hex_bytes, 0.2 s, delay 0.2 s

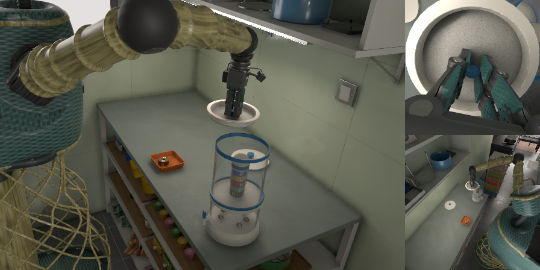R 136 487 1115, -3 100 1, -31 0 -95, 18. Base. Camera 884, 3 47 88, 100 -7 0

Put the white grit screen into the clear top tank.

9119FD7D18057B27F9FFA800800800
